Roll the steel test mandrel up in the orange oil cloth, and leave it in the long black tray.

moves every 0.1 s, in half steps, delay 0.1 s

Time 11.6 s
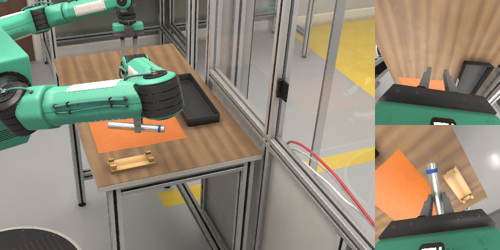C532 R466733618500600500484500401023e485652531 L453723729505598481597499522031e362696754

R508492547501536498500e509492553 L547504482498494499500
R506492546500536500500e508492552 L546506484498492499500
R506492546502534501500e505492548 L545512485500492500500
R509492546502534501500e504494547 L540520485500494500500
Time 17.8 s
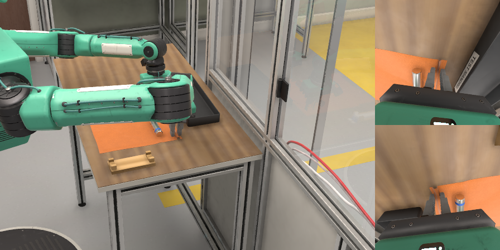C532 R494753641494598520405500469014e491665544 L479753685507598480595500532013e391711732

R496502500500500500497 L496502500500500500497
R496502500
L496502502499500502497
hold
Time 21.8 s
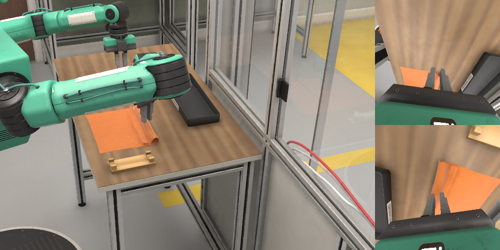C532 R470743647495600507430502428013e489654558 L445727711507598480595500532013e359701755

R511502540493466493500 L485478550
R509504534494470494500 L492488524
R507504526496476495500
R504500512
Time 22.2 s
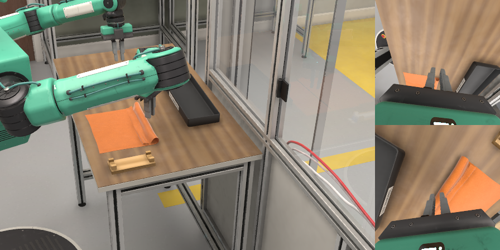C532 R472744656499600501450500413013e489655570 L442723723507598480595500532013e353698757

hold
hold
hold
hold
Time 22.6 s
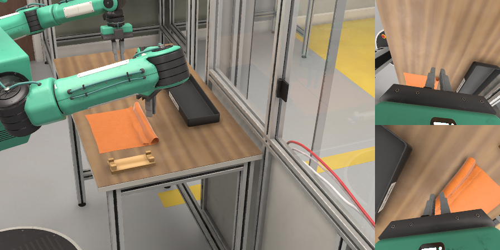C532 R473745658500600500455500411013e489656572 L442723722507598480595500532013e353698757

hold
L499500497
hold
L499498497
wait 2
R498514496500498500518
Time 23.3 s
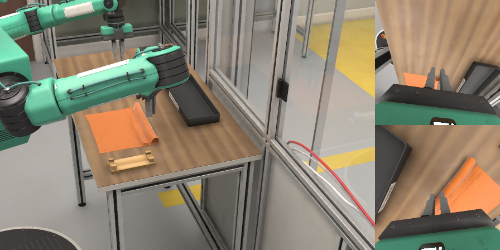C532 R473745658500600500455500411013e489656572 L442723722507598480595500532013e354698757

R492528495500496500500
R476522490
R461508483
R449506480e498492503
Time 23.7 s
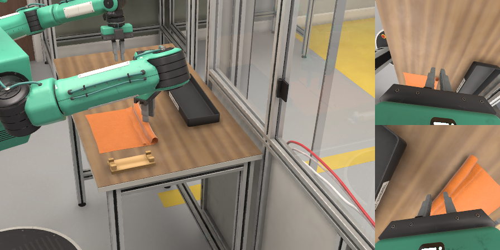C532 R470748657500600500456500410031e489657573 L442723722507598480595500532013e354698757

R446506478
R443506478
R441506477
R442508476
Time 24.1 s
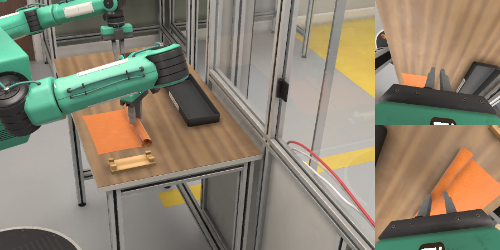C532 R458748653500600501456501410031e488655573 L442723722507598480595500532013e354698757

R450506478
R468492487
R489478495
R514474504
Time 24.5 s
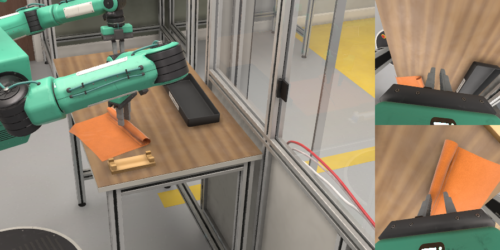C532 R450747650500600501456500410031e488654573 L442723722507598480595500532013e354698757

R534484510e499494494
R544498513
R542508512
R525508506
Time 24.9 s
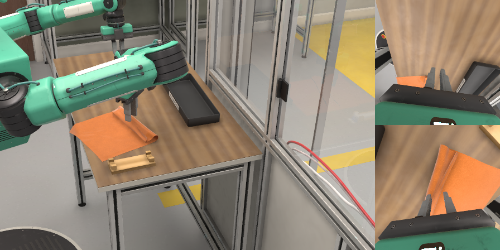C532 R458745652500600500456500410031e488652572 L442723722507598480595500532013e354698757

hold
hold
hold
hold
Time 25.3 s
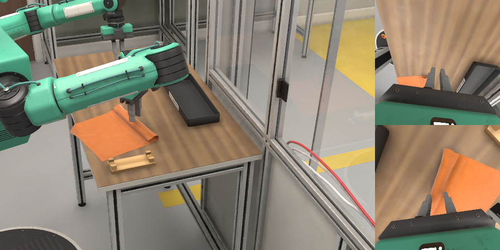C532 R460745653500600500456500410031e488654572 L442723722507598480595500532013e354698757

R501498498501504498523
R501498498501528498500
R498498499500550500500
R494500501500546500500
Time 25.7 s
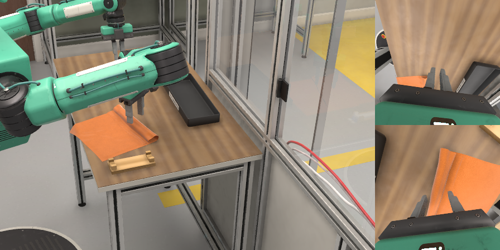C532 R460745653500600500444500417054e488653572 L442723722507598480595500532013e354698757

R494500506500534500500
R493502507500528500500e497494517
R491504506500526500500
R492512505500522500500
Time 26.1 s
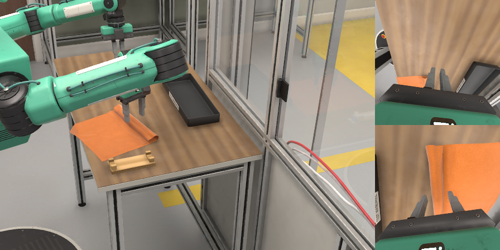C532 R459746654500600500424500435054e488652574 L442723722507598480595500532013e354698757

R496522502500516500500
R499528502
R498528499501502498500
R499516497
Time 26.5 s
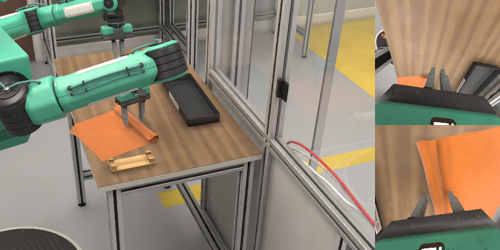C532 R458751655500600499418500442054e488654577 L442723722507598480595500532013e354698757

hold
L499498497
hold
R498498499500500500460
R498498499500500500460
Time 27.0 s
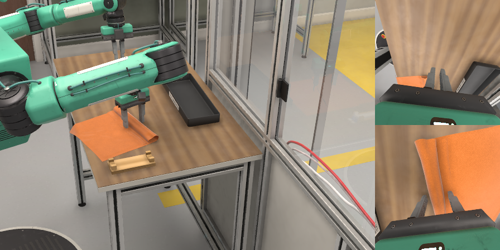C532 R458753655501600500418500442053e488655578 L442723722507598480595500532013e354698757

R498500499500500500460
R499500497500500500490
R501498498500500500490
R515496502502506501490
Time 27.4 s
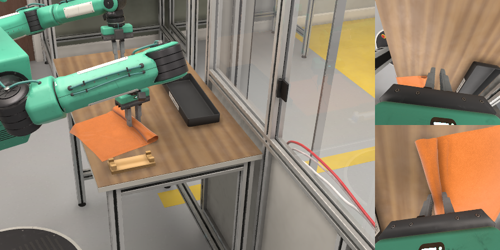C532 R458753655501600500418500442025e488655578 L442723722507598480595500532013e354698757

R531496507502514501500
R541494509500520500500
R546494510500524500500
R547494511501524498500
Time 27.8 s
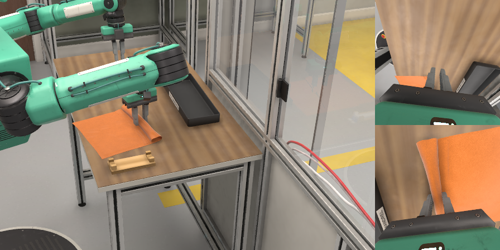C532 R465753657500600500412500452025e488656577 L442723722507598480595500532013e354698757

R546494510501522498500
R540496508501518498500
R531498507500514500500e500502504
R517498503500508500500
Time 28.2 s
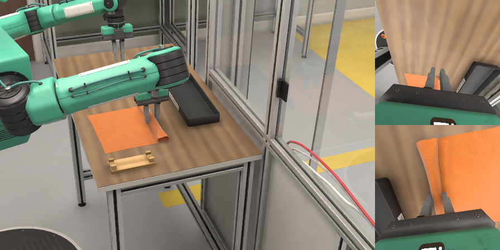C532 R475753659500600500406500466025e489658576 L442723722507598480595500532013e354698757

hold
hold
R498498499501500498510
R498498499500500500509
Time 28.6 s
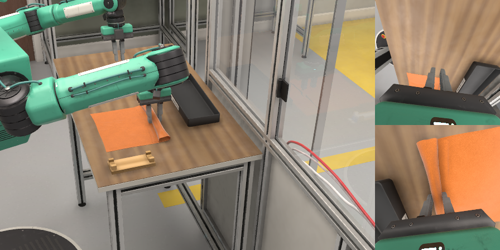C532 R476753660500600500405500468026e488657577 L442723722507598480595500532013e354698757

hold
hold
R499496497
R499484497
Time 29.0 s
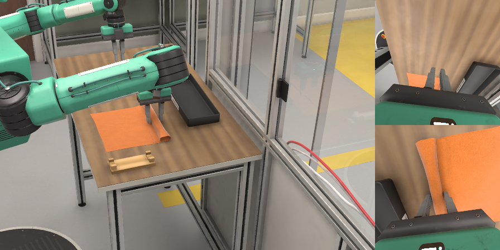C532 R476753660500600500405500468034e488657577 L442723722507598480595500532013e354698757

R498470499
R498464499
R499466497500494500500
R499480497500458500500
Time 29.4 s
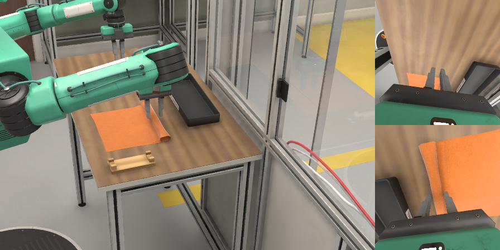C532 R476747660500600500405500467034e488655576 L442723722507598480595500532013e354698757

R499492497500422500500
R501498498500428500500e503510499
R506498499500452500500
R507498497500464500500
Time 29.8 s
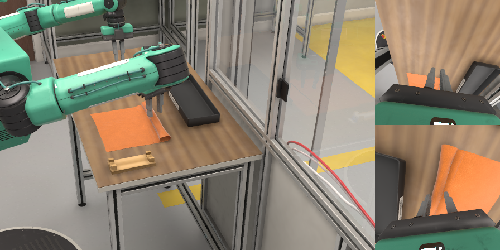C532 R476745660500600500429500429034e489656574 L442723722507598480595500532013e354698757

R507498497500464500500
R508498498500464500500
R508496498500468500500
R504496498500482500500
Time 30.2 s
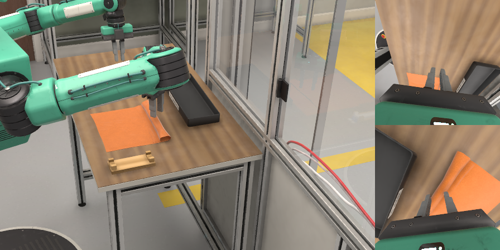C532 R478745660500600500451500413034e489657573 L442723722507598480595500532013e354698757

hold
hold
R508502503500500500497
R516506508
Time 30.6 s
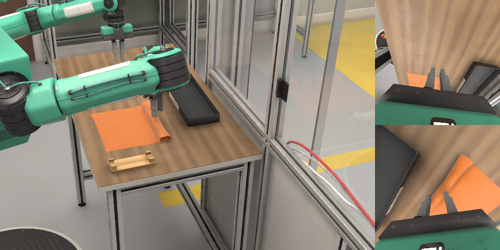C532 R479745660500600500455500411033e489658573 L442723722507598480595500532013e354698757

R515516507
R503524499
R480518490
R462504486e498494503
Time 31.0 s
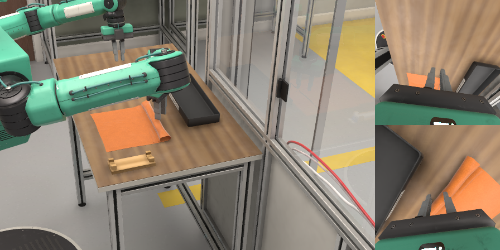C532 R481748661500600500455500410031e490660574 L442723722507598480595500532013e354698757

R450506483
R442506480
R441506477
R441506477
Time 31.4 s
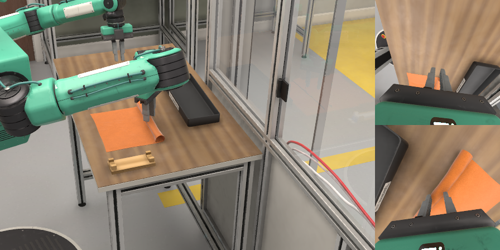C532 R470748657500600500455500410031e489658574 L442723722507598480595500532013e354698757

R444508479
R452506482
R471492486
R492476495e496482500
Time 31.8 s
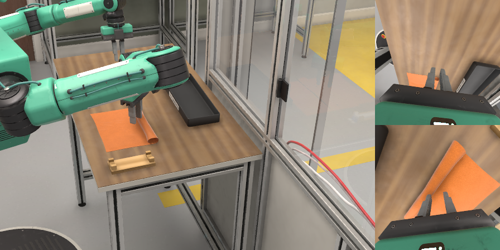C532 R460748654500600500456501410031e489656573 L442723722507598480595500532013e354698757

R517472503
R538482512
R550500515
R548510514
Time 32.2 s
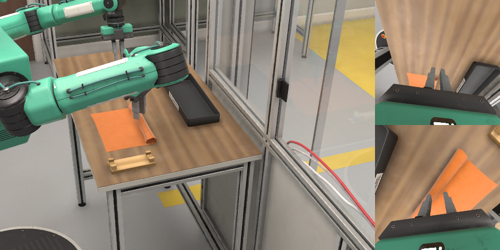C532 R465744655500600500456500410031e488654572 L442723722507598480595500532013e354698757

R528506508
hold
R498498499
hold
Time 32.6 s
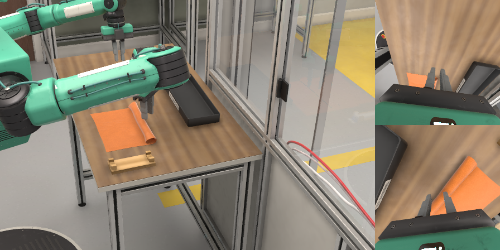C532 R470745657500600500455500410031e489656572 L442723722507598480595500532013e354698757

R498502499
R494512499
R488522497501502498500
R475516491
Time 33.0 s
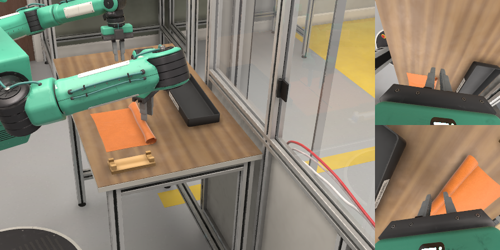C532 R469747657500600500455500411031e489657573 L442723722507598480595500532013e354698757

R464506487
R454508483500500500500
R450508483e497494508
R448508482
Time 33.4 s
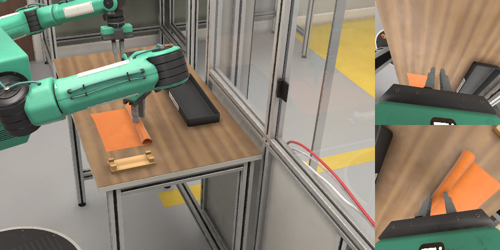C532 R461748655501600500455500411031e489657574 L442723722507598480595500532013e354698757

R446508480
R451508481
R458506483
R474492489
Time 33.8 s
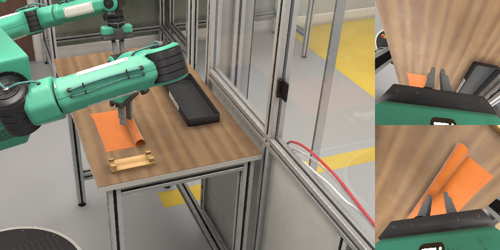C532 R451748651501600501455501411031e488655575 L442723722507598480595500532013e354698757

R492476495
R517474503
R538482512
R548500514e502506497
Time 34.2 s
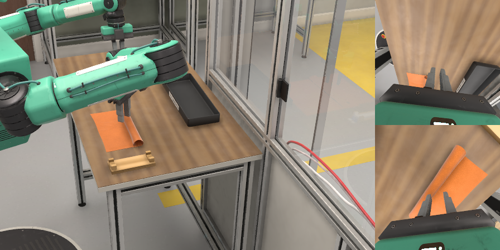C532 R452744651501600500455500411031e488653574 L442723722507598480595500532013e354698757

R546512513
R526520507
R504524500
R481516493
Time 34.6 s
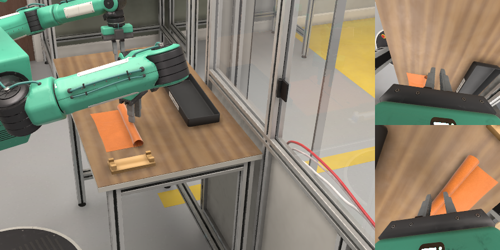C532 R459747654500600500455500411031e488655574 L442723722507598480595500532013e354698757

R462508486
R448508482
R442508480
R440510479e494498520
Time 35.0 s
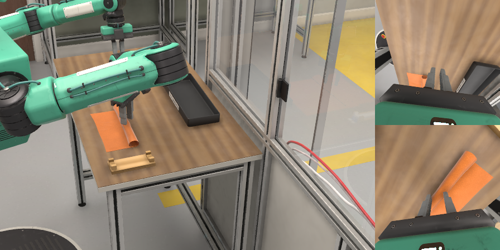C532 R451748651501600500455500411031e488655575 L442723722507598480595500532013e354698757

R440508479e496496518
R444510479e494498520
R452506482e496500518
R470492488
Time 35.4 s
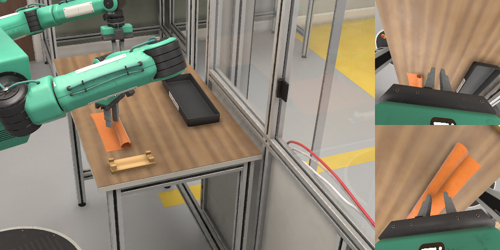C532 R440748648501600501455501411031e487653578 L442723722507598480595500532013e354698757

R490478494
R515476502
R537484509
R546498513
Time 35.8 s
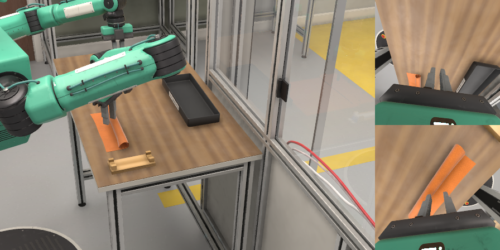C532 R440744648501600500455500411031e486651578 L442723722507598480595500532013e354698757

R543508510
R526508507
hold
hold
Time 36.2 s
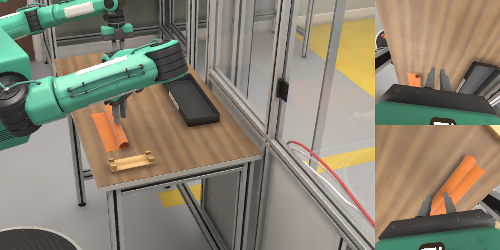C532 R447745650500600500455500411031e488653575 L442723722507598480595500532013e354698757

hold
R499512497500498500500
R499522494
R485516490
